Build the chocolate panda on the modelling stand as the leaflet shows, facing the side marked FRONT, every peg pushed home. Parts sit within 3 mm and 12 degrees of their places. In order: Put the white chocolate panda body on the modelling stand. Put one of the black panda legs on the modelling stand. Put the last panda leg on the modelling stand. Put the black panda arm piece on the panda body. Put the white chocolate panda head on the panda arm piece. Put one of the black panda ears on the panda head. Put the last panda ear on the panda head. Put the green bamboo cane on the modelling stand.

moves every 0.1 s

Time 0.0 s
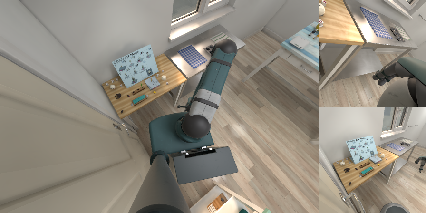C569 R559717336499600500541500591096t515488623i521606624m504606625e569587347

hold
Rm500498500
Ri498500500m500481499
Ri496500500m500456485
Ri495500500m501444462
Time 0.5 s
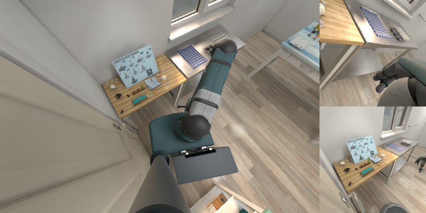C569 R559717336499600500541500591087t515488623i519605624m504574618e569587347

Rm502457456
Ri498500500m502480467
Rm501495486
Rm501498493
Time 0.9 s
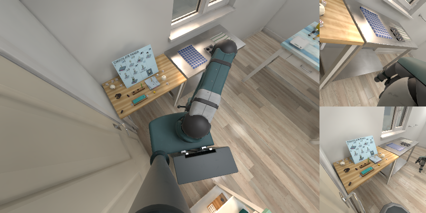C569 R559717336499600500541500591071t515488623i516605624m506543579e569587347

Rt500501500i499499500m500500495
R506503506500501500500t500511501i499489501
R517508515500503500500t500514501
R524512522500505500500t500508502i500493502
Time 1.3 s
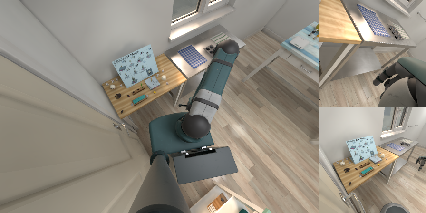C569 R564720341500600500544500590055t515499624i515595625m506544574e571587346

R526513524500505500500t500519501i501481501m500500498
R520509518500503500500t500507501i500493501m500500499
R509504508t501521499i501480499m500500498
Rt500495499i500507499m500500501
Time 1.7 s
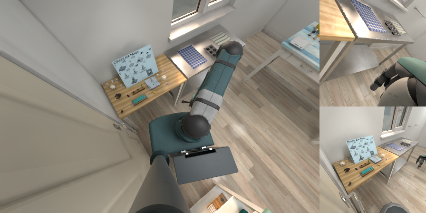C569 R570723347499600500548500588038t515510626i515583627m506544573e574586345

Rt500507499i500493499m500500499
Rt499489499i499511499m500500502
Ri500507499
hold
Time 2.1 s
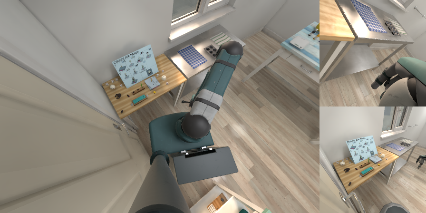C569 R570723347499600500548500588045t515506624i515588625m506543574e574587345

hold
Ri500501500 B505500504
B514500512
B524500520
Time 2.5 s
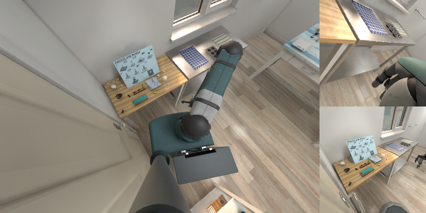C569 R570723347499600501548500588048t515504624i515590625m506544574e574587344

B533501528
B542501536
B549502542
B555502547
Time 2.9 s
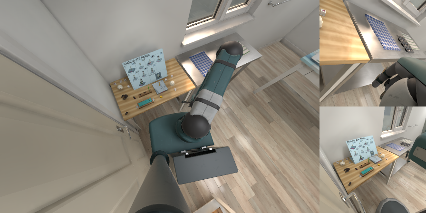C569 R570723347499600500548500588048t515504624i515590625m506544574e576587341

B561503551
R499500501 B566503554
B568504556
B568504557
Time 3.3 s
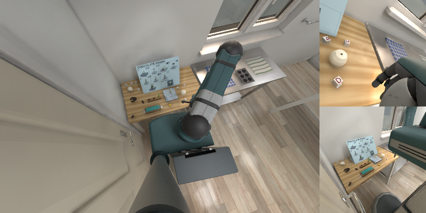C569 R570723347499600500547500588048t515504624i515590625m506544575e576587340

B568504556
B567503554
B563503552
B558503549
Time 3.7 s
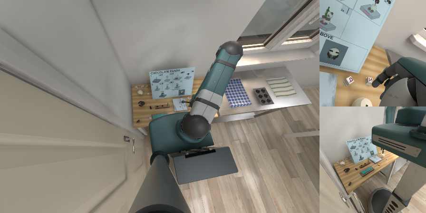C569 R570723346499600500547500588048t515504624i515590625m506544575e574587344

B552503543
B545502536
B537501529
B528501522
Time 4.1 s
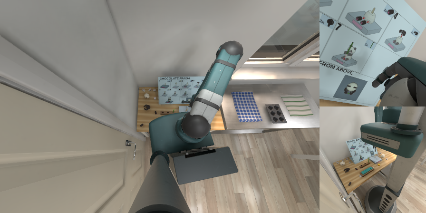C569 R570723346499600500548500588048t515504624i515590625m506544575e575587342

B518501516
R501499498 B508501507
hold
hold
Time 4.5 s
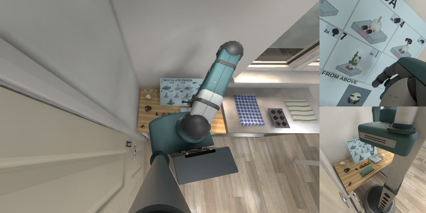C569 R571723347500600500548500588048t515504624i515590625m506544575e574586345

hold
hold
hold
R500500500
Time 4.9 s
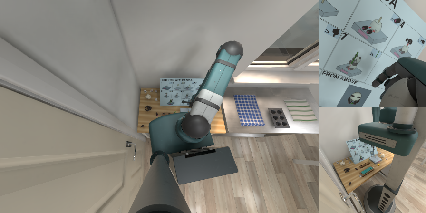C569 R571723347500600500548500588048t515504624i515590625m506544575e574586344

hold
hold
R513513501503501496500 B500500500
R527526500506503492500
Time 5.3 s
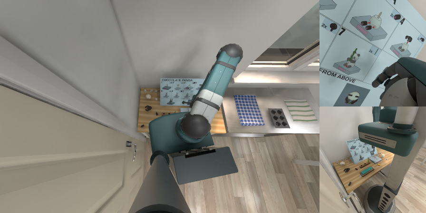C569 R575727347503600503548496587048t515504624i515590625m506544575e576590344

R535529486511508490500
R537525471514513487500
R535516458511514486500
R532507451506513486500
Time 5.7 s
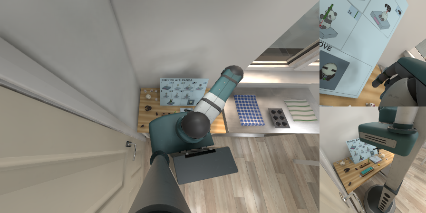C569 R590735335523596516560473575048t515504624i515590625m506544575e591613336

R530500451499512487500
R528499456494510490500
R523508468493507493500
R517517480495505496500
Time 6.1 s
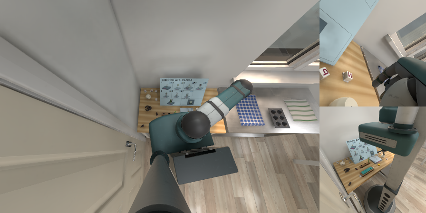C569 R601738319537593506565470570048t515504624i515590625m506544575e604621321

R509513491
R503505497
hold
hold
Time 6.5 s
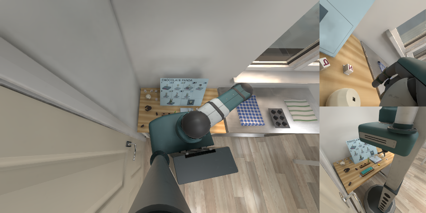C569 R602740317537593505566470569048t515504624i515590625m506544575e606624318

R500478500
R500460500
R500470500
R500489500
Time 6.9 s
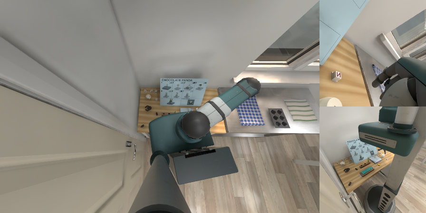C569 R602729317537593504566470569048t515504624i515590625m506544575e607613318

hold
hold
R512517498498505509500
R524532497495510519500
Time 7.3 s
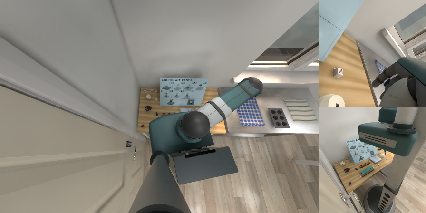C569 R606734316529596501572478566048t515504624i515590625m506544575e608612317

R527532496490512528500
R524524496486511534500
R517510496484509537500
R510499496482507537500
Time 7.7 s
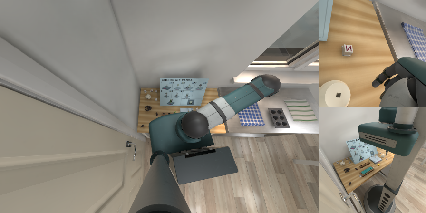C569 R612743314479596480580528553048t515504624i515590625m506544575e610598311

R507494496482507538500
R507495494482508538500
R507498493482508538500
R506501492482509537500
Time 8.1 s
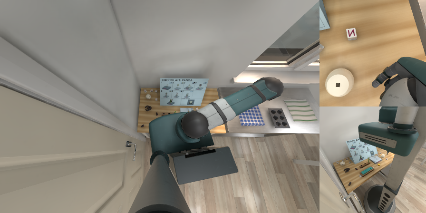C569 R613741311431562464554578531048t515504624i515590625m506544575e612598307

R506503491482509535500
R505505490483509533500
R502503493488506522500
R499501497495502509500
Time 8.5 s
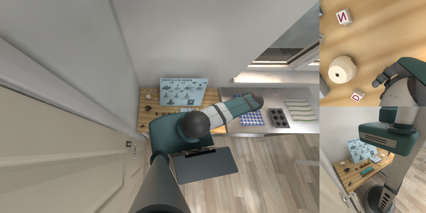C569 R614740307410523464521597509048t515504624i515590625m506544575e613623303

R498500500
hold
R500500501500500499500
R497498505507494491500
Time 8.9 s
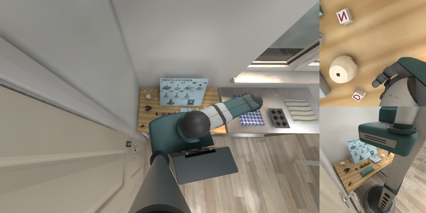C569 R613741308410525463523597510048t515504624i515590625m506544575e613624303

R491494509516486480500
R488493511520481473500
R489495511520479471500
R492499510519478470500
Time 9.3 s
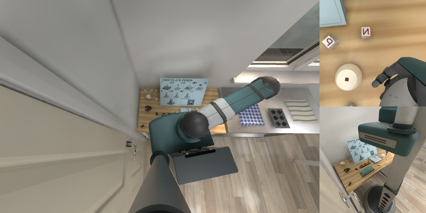C569 R611740312441567454549574546048t515504624i515590625m506544575e612600309

R495502510518477470500
R496505510516476469500
R496508510515476468500
R493509510513476468500
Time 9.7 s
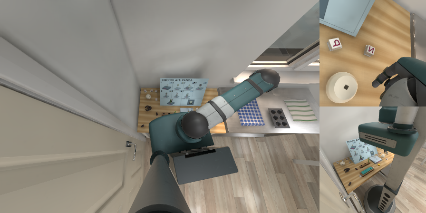C569 R611743317495592462552535578048t515504624i515590625m506544575e608595315

R490508510511476468500
R479500509508476472500
R466491508504477479500
R468497506502482487500
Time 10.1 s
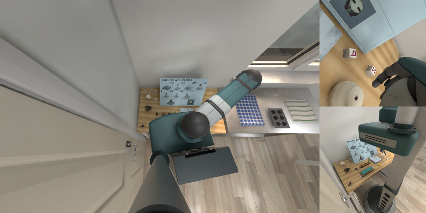C569 R604741321536590476532512594048t515504624i515590625m506544575e603606324

R480510503500490494500
R492518501500496498500
R500519499
R503516499500501500500
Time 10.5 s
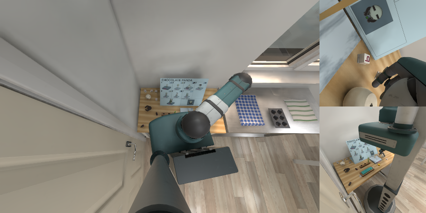C569 R600748321544588479525510596048t515504624i515590625m506544575e600615327

R503512498
R502507499500501500500
R501503500
R500501500
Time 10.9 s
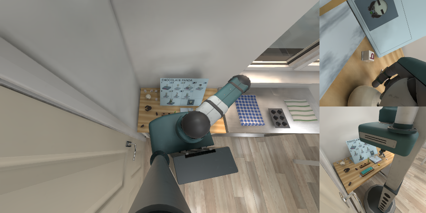C569 R601750321543588479526510596048t515504624i515590625m506544575e601618326

hold
Rt500503500i500497500
Rt500506500i500495500
Ri500495500
Rt500505500i500495500
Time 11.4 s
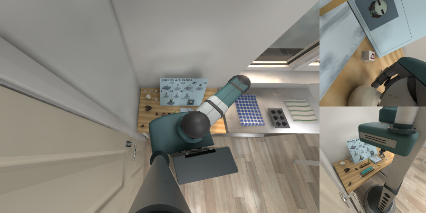C569 R600750321543588479526510596042t515508624i515586625m506544575e601618326

Rt500504500i500495500
Rt500504500i500495500
Rt500504500i500495500
Rt500503500i500495500
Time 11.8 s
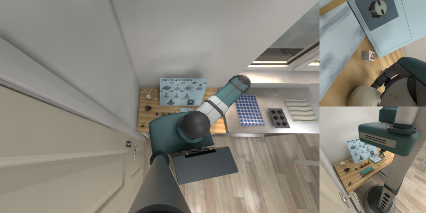C569 R600750321543588479526510596034t515513624i515580625m506544575e601618326

Rt500504500i500495500
Rt501500500i500499500
Rt500504500i500496500m500500498
R501500500502506505500m500500497
R503499500504515511500t500506500i500494500m500500497
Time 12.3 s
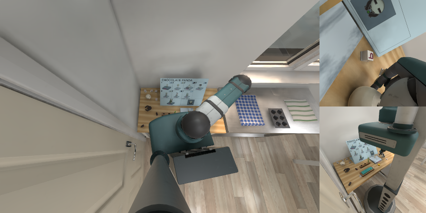C569 R601751321537590478532510594033t514513624i515579626m506544572e601617326

R504499500505520514500m500500497
R504499500506521514500t501506499i501494499m500500497
R503499500507522513500m500500497
R503499499508523512500m500500497
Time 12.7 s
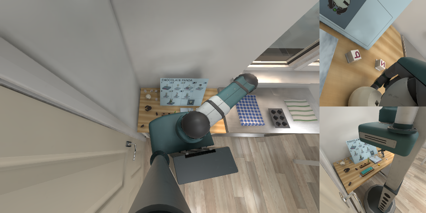C569 R601750321511597480558510581032t515514624i515578625m506544569e604612323

R503499498508523510500
R503499498508522509500
R502500498509523508500
R501500498510523508500
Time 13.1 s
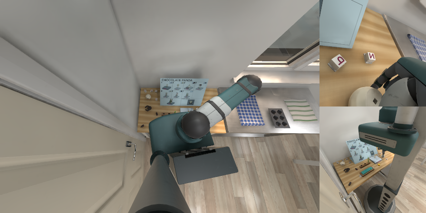C569 R601750321493599493581510558032t515514624i515578625m506544567e606611320

R501500497510523507500
R502500497511523506500
R501500497512523505500
R500501497513523504500
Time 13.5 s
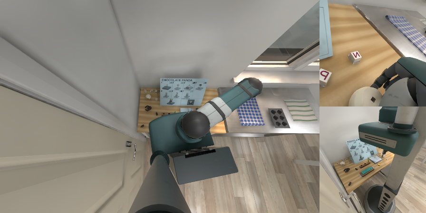C569 R601750321485598511594511532032t515514624i515578625m506544567e608612317

R500501496513522503500
R499501496514521502500
R499502496515521501500
R499502496517521500500
